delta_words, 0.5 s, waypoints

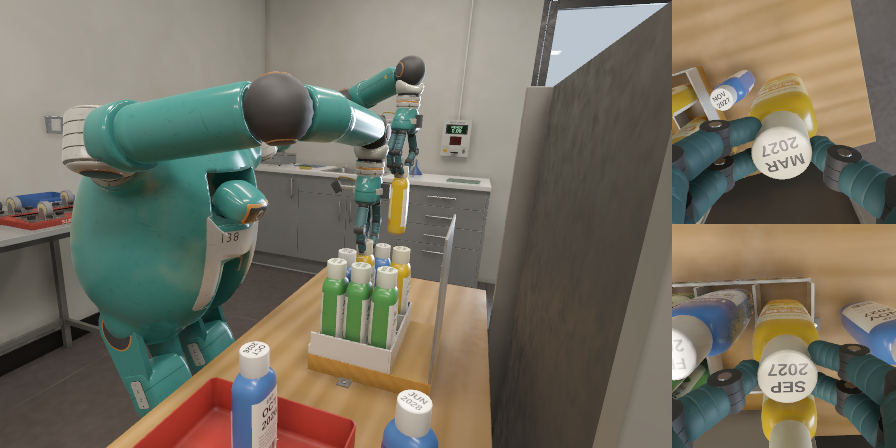R 74 228 784, 1 100 0, 34 0 94, 27, tips 0 -22 145, 12 23 146, -12 22 146. L 175 80 977, 0 100 0, 66 0 75, 27, tips 0 23 145, 12 -22 146, -12 -21 146. Base. Camera 441, 1 23 97, 100 -5 0

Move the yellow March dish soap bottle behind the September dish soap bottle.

R right 27 down 6 near 10 tipaway 0 close 15t500513495i500489496m500491497 L up 1 tipaway 0 close 15t500485495i500513496m500511497 B500500500
